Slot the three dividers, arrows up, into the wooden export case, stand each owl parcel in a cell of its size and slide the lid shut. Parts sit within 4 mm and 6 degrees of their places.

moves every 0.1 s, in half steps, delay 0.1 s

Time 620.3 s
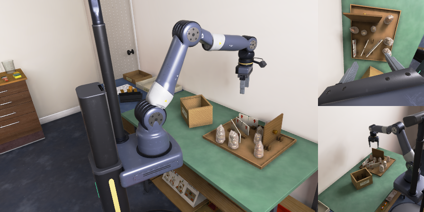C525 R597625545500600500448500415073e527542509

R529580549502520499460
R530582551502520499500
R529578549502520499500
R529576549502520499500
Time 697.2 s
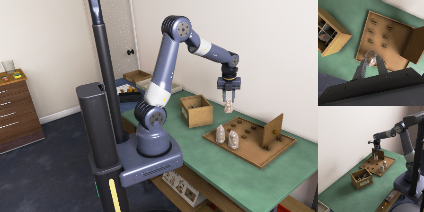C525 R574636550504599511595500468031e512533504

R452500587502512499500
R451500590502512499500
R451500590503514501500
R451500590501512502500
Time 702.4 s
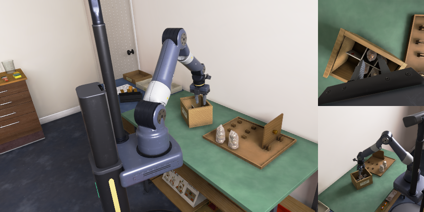C525 R548658598507599511583500444042e510547535

R517432444500526500500
R526454422500526500500
R531476409498522501500
R533490402498520501500
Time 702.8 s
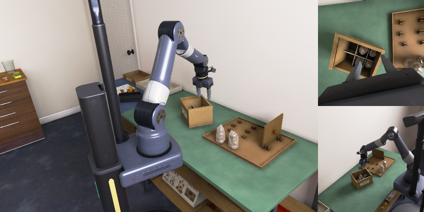C525 R553647582509599509571500430058e508538523

R533498402500518500500
R533500402500520500500
R533502402500520500500
R531502402500520500500
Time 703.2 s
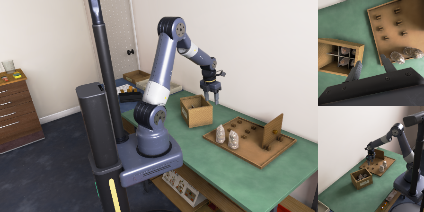C525 R560646561510599508560501420058e509534512

R533502402500520500500
R533506402498518501500
R534512404498518501500
R533520406499520498500
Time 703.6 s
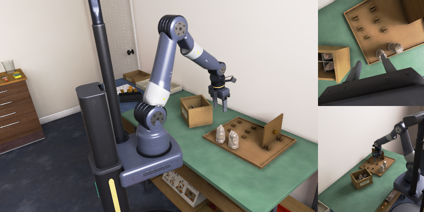C525 R568647539510599507548501412058e510532503

R531530407499522498500
R527538415500522500500
R524544429500520500500
R517540449498516501500
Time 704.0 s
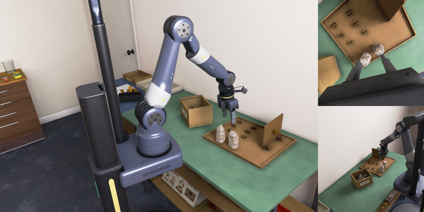C525 R574655521511599505533501406058e516533498

R511530466497512499500
R503516486
hold
R500502500500500500500
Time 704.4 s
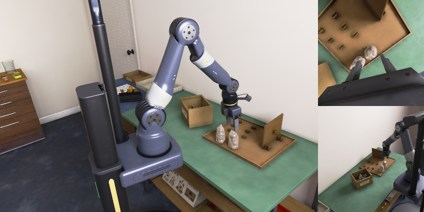C525 R576659517512599504528500404058e520535497

hold
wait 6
R498502501
hold
hold
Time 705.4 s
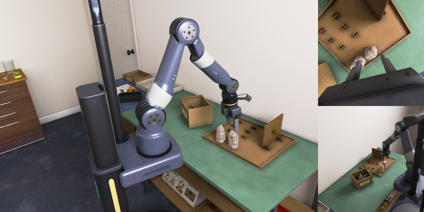C525 R576659517512599504528500404058e520535498

hold
R500516500
R503532501
R505542502
R507546502
